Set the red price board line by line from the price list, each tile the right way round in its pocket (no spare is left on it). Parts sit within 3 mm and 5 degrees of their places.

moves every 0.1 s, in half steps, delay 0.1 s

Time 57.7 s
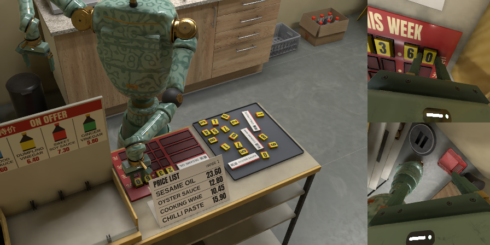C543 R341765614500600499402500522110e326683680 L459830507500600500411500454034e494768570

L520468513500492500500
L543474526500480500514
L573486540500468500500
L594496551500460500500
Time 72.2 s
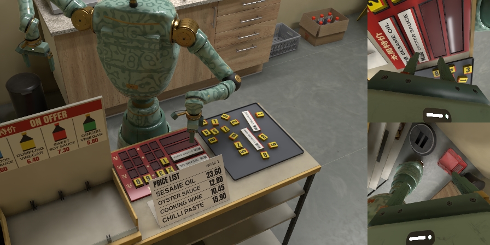C543 R341764614500600499402500522110e326683680 L521817565499600499516501599048e564777622

L606502581502554498500e516490631
L606512583500554498500e487504638
L606522583500554498500e464514634
L607528587502554498500e445516622
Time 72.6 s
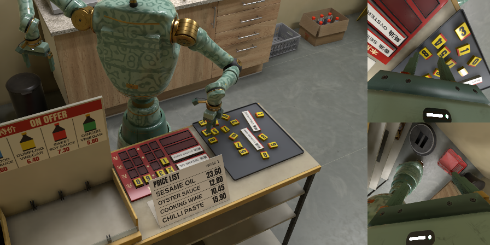C543 R341765614500600499402500522110e326683680 L544819582498600499553502585048e562778651

L605530591503554496500e437514604
L599528590501552496500e438510586
L589526585500548498500e444506567
L569522568502538498500e458504545
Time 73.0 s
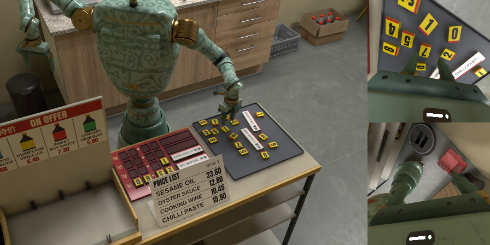C543 R341764614500600499402500522110e326683680 L564825600499600499581501559048e550780670

L548516549502526498500
L524508528500514498500
L509502509500504498500
L502500502
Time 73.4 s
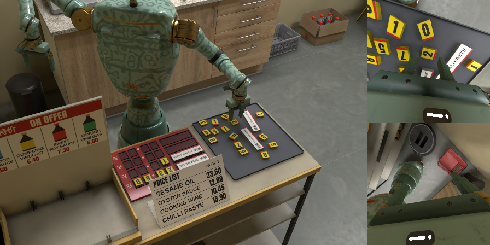C543 R341764614500600499402500522110e326683680 L571827607499600500588501548048e546780674

hold
L500504500
L500518498
L500532498
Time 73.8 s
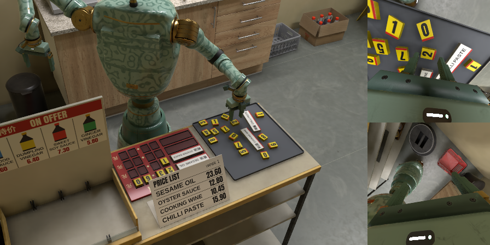C543 R341764614500600499402500522110e326683680 L571829606500600500587500548048e545781673

L500532498
L500524500500500500460e481516493
L500514500500500500460
L500504500500500500460
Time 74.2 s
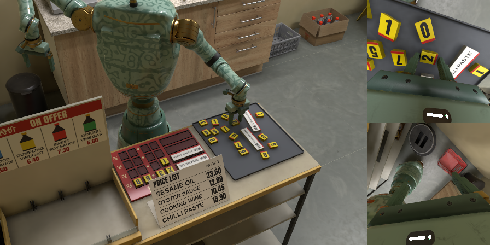C543 R341764614500600499402500522110e326683680 L571834606499600500587500549039e542784672

L500502500500500500490
L500500500500500500490
L500484500500500500490
L496464497500498500500
L482458483500490500500
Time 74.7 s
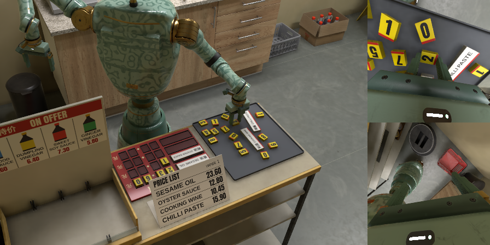C543 R341764614500600499402500522110e326683680 L571832606499600500587500549039e544782673

L464464465500482500500
L441476442500470500500e533500464
L423488425500462500500e534510442
L410496417500456500500e534512426
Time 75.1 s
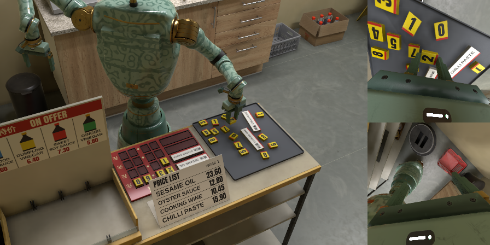C543 R341764614500600499402500522110e326683680 L561825597500600500578500563039e551781665

L405498414500452502500e532512414
L403498414498450502500e526514401
L401498414498452502500e517516393
L398498416498452502500e504516385
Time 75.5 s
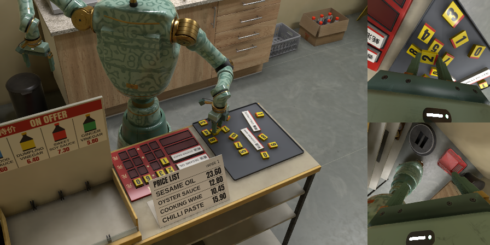C543 R341765614500600499402500522110e326683680 L541825579500600500551499586039e557784644

L398498417498452502500e486516383
L396500419498450502500e467518385
L394500421500450502500e451518388
L392498421500452502500e444512391
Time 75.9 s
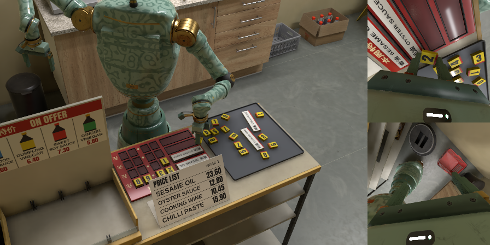C543 R341764614500600499402500522110e326683680 L519825561501600500517500598039e552787619

L391498423498452502500e442502393
L391498425498452502500e426502405
L391498427498452502500e408506419
L394498433498454502500e401504430
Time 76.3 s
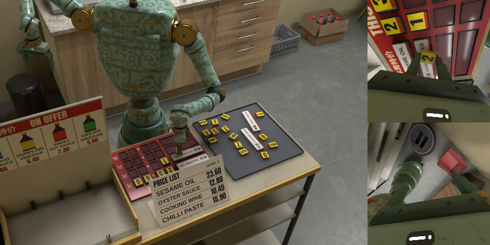C543 R341764614500600499402500522110e326683680 L493825543501600501478500597039e536788598

L403498440498458502500e405500443
L425500455498470502500
L449504471498480502500
L474510486
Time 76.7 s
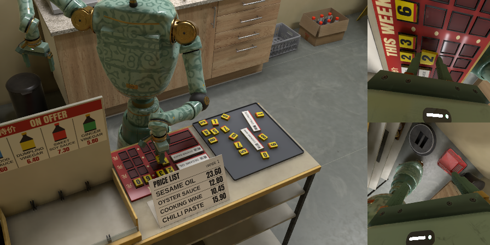C543 R341765614500600499402500522110e326683680 L478825534501600500457500590039e520787589

L491512495500496502500
L498512500
L500510500
hold
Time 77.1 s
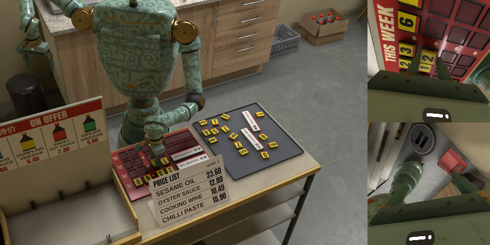C543 R341764614500600499402500522110e326683680 L476828532500600500454500589039e519788589

hold
hold
L500504502500502500500
L498510502
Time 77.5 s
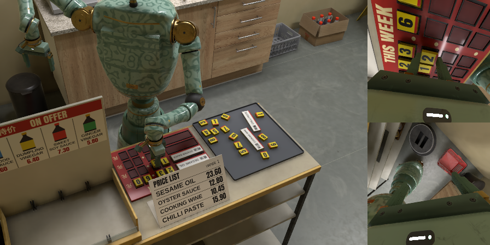C543 R341764614500600499402500522110e326683680 L476829532500600500454500589039e519788589

L498512502
L500512500
L502510500
L500508500500500500510
